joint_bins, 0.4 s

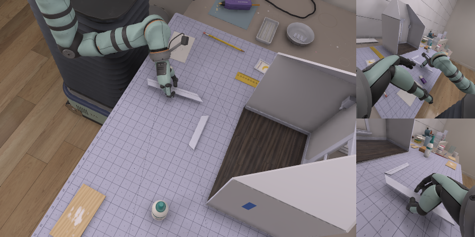R joints 8 4 -18 119 2 -116 136, 444 -226 31, 46 10 -88, 21 -98 0, 9, tips 15 23 91, 15 53 92, 5 37 56. L joints 29 55 -30 133 99 -54 62, 336 49 203, -46 -73 -51, -86 51 5, 81, tips 13 10 103, 18 -89 104, 3 -89 105. Torso joints 227. Camera 595 -707 834, -11 44 -89, 90 42 10

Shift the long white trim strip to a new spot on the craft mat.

130 154 145 133 158 128 126 16 128 128 128 128 128 128 128 128 128 128 128 128 128 128 128 128 255 128 128 128 128 128 128 128 128 128 128
